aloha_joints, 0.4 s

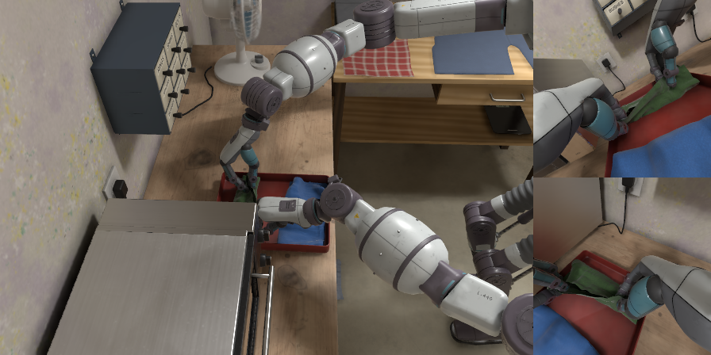R joints 103 15 -82 68 72 -61 51, 869 120 871, -32 28 -90, 95 16 -28, 0, tips 21 51 151, 31 67 154, 6 65 152. L joints 76 57 -64 108 11 -50 70, 821 268 862, 41 -3 -91, -91 -1 -41, 0, tips 21 -49 153, 30 -64 155, 6 -60 154. Torso joints 435. Base. Camera 700 984 1855, 9 -67 -74, -100 -9 -4
[1.318, 0.988, -1.118, 1.884, 0.199, -0.880, 1.230, 0.00, 0.021, -0.049, 0.153, 0.030, -0.064, 0.155, 0.006, -0.060, 0.154, 1.790, 0.270, -1.429, 1.181, 1.262, -1.071, 0.897, 0.00, 0.021, 0.051, 0.151, 0.031, 0.067, 0.154, 0.006, 0.065, 0.152, 0.435, 0.000, 0.000, 0.000]

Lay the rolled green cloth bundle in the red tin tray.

[1.318, 0.988, -1.118, 1.884, 0.199, -0.879, 1.230, 0.00, 0.023, -0.071, 0.145, 0.028, -0.047, 0.148, 0.007, -0.054, 0.151, 1.790, 0.269, -1.429, 1.180, 1.262, -1.071, 0.897, 0.36, 0.021, 0.025, 0.153, 0.030, 0.090, 0.155, 0.006, 0.091, 0.155, 0.435, 0.000, 0.000, 0.000]
